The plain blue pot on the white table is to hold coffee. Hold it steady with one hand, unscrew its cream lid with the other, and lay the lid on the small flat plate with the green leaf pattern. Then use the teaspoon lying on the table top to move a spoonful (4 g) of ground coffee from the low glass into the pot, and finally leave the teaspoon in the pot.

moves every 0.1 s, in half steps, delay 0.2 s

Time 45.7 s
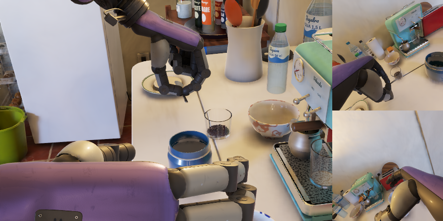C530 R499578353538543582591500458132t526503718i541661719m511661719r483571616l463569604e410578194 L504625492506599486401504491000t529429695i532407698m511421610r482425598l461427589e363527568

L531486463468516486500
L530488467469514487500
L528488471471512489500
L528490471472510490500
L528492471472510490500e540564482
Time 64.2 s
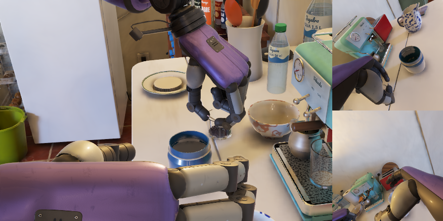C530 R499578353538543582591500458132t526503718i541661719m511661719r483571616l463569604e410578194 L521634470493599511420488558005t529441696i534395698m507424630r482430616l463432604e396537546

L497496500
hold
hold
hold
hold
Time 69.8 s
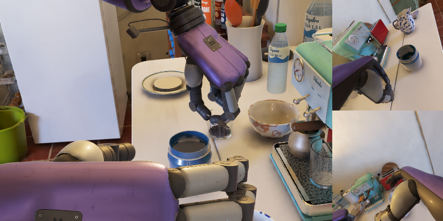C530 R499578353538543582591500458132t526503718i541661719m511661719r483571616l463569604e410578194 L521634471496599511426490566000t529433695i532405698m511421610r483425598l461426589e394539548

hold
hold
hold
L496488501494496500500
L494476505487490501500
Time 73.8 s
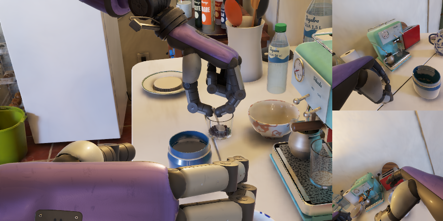C530 R499578353538543582591500458132t526503718i541661719m511661719r483571616l463569604e410578194 L523630469502597475402508520000t527433695i532405697m511421610r483425598l461426589e382539558

L495510494521502494500
L497510497520500492500
L496512498520500492500
L494512500521502494500
L494510497521502494500
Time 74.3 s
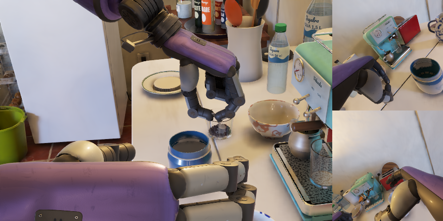C530 R499578353538543582591500458132t526503718i541661719m511661719r483571616l463569604e410578194 L523632469509599492403510521000t527433695i532405697m511421610r483425598l461426589e385535555

L495504491521502494500
L493500487521500494500
L491498484521500494500
L491500484523502492500
L492504486523502492500e544496459
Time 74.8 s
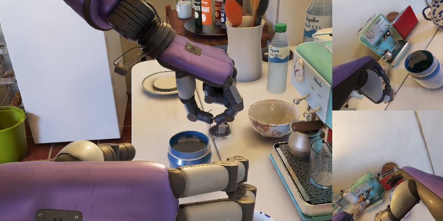C530 R499578353538543582591500458132t526503718i541661719m511661719r483571616l463569604e410578194 L523634470516598511404513523000t527433695i532405697m511421610r483425598l461426589e389535552

L493506487521500494500e544498459
L492504486521500494500
L489512488524500494500
L495506488526500493500
L493508490527500494500
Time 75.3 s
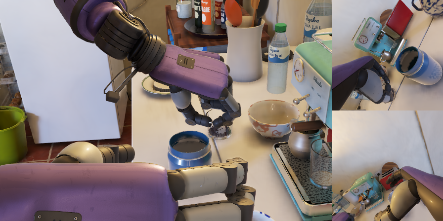C530 R499578353538543582591500458132t526503718i541661719m511661719r483571616l463569604e410578194 L522635467524592532405516526000t527433695i532405697m511421610r483424598l461426589e396534546

L493508490529502493500
L495508491529500493500
L495504494526500493500e545506448
L496496493523500492500e539502453
L495486494520500495500
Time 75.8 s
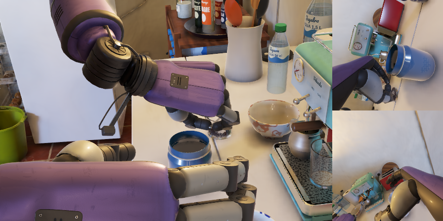C530 R499578353538543582591500458132t526503718i541661719m511661719r483571616l463569604e410578194 L522636466532579553406518530000t527433695i532405697m511421610r483424598l461426589e404535537

L496482496516500496500
L497484497
hold
hold
hold
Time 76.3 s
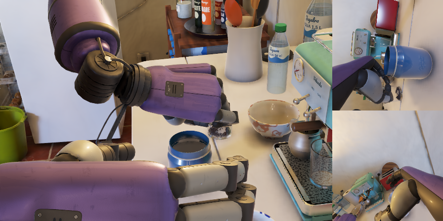C530 R499578353538543582591500458132t526503718i541661719m511661719r483571616l463569604e411578194 L521633466536570562407518533000t527433695i532405697m511421610r483424598l461426589e409533531

L497498500501500501500
hold
hold
hold
hold
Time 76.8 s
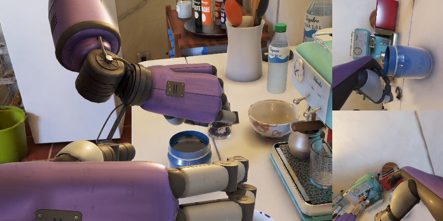C530 R499578353538543582591500458132t526503718i541661719m511661719r483571616l463569604e411578194 L521633466535570562407517533000t527433695i532405697m511421610r483424598l461426589e409533530

L499496499
L497484497504498496500
L496472493507496493500
L493462487510494493500
L491458481512496492500
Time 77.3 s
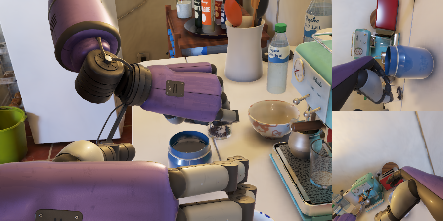C530 R499578353538543582591500458132t526503718i541661719m511661719r483571616l463569604e411578194 L521631466536568564407518533000t527433695i532405697m511421610r483424598l461426589e410533530

L484460474509498495500e526492463
L479462465506500497500e520486468
L472456452503504500500e518480467
L466454442501506501500
L461460438501506501500
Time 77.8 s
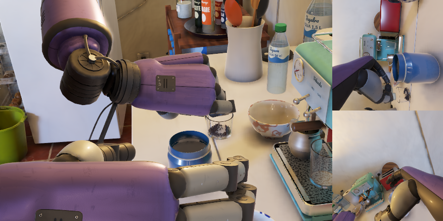C530 R499578353538543582591500458132t526503718i541661719m511661719r483571616l463569604e411578194 L518620460539562568408521533000t527433695i532405697m511421610r483424598l461426589e413529525

L459472435501506501500
L462488432501508501500e524498459
L460498433501508501500
L456508429501508501500
L455514425500508503500e530518447
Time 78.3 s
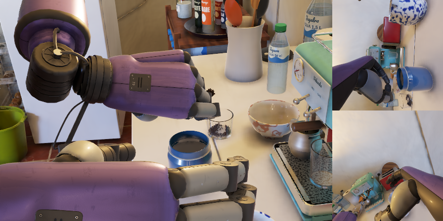C530 R499578353538543582591500458132t526503718i541661719m511661719r483571616l463569604e411578194 L509613442544562565411521540000t527433695i532405697m511421610r483424598l461426589e416524519

L456518423500508503500
L458514428500508500500
L460516439500506500500
L469514452500506503500e517514465
L481514468500504503500
